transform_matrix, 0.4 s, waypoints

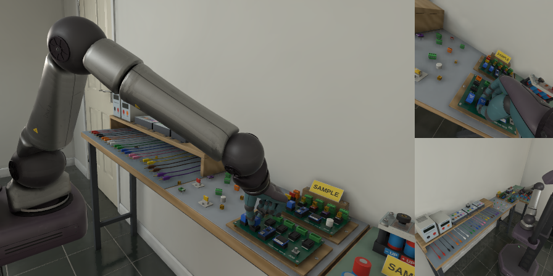R 433 -402 45, 5 15 -99, 100 -2 5, 4, tips 16 34 124, 15 62 125, 6 45 63, -10 42 56, -22 42 51. Base. Camera -24 -720 375, 65 72 -24, 75 -66 6
matrix: 0.010 0.998 0.054 0.433 0.989 -0.018 0.148 -0.402 0.149 0.052 -0.987 0.045; gripper: 0.004; thumb: 0.016 0.034 0.124; index: 0.015 0.062 0.125; middle: 0.006 0.045 0.063; ring: -0.010 0.042 0.056; little: -0.022 0.042 0.051
base: 0.000 0.000 0.000

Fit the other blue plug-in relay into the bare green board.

matrix: 0.010 0.999 0.054 0.432 0.989 -0.018 0.149 -0.402 0.149 0.051 -0.987 0.040; gripper: 0.000; thumb: 0.019 0.064 0.111; index: 0.021 0.032 0.112; ring: -0.011 0.042 0.056
base: 0.000 0.001 0.000
